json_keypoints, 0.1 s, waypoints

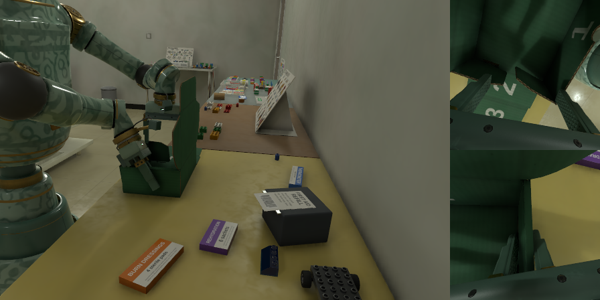R 478 -113 814, 55 -13 -83, 17 -95 26, 21. L 439 104 864, -4 0 -100, -99 -14 4, 99. Base. Camera 718 -822 1176, -8 94 -33, 99 10 5
{"right": {"points": [412.1, -97.6, 913.1, 474.5, -93.5, 808.6, 481.4, -132.9, 819.4]}, "left": {"points": [443.1, 103.4, 984.0, 379.8, 95.2, 866.2, 497.9, 112.4, 862.0]}, "base": [0.0, 0.0, 0.000]}

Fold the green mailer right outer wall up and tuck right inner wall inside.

{"right": {"points": [413.5, -96.3, 910.5, 476.4, -98.3, 807.1, 481.5, -127.9, 815.5]}, "left": {"points": [444.3, 104.4, 975.9, 380.4, 96.6, 858.3, 498.8, 113.5, 853.8]}, "base": [0.4, 0.5, 0.001]}
